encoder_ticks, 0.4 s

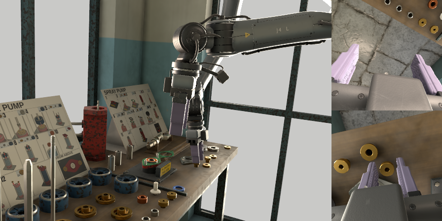R joints -1 32 -61 74 -32 -40 -72, 129 -203 36, -16 6 -99, 37 93 -1, 35. L joints -42 6 -6 127 28 -81 -22, 199 276 274, 5 7 -100, -7 -100 -7, 94. Torso joints 736. Base. Camera 174 1028 452, 8 -98 -18, -99 -9 7
2031,2417,1352,2887,1688,1589,1230,35,1574,2119,1974,3489,2362,1121,1793,94,736,0,0,2048

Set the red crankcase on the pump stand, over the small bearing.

1960,2465,1471,3052,1624,1509,1456,75,1574,2120,1974,3489,2362,1121,1793,94,736,0,0,2048
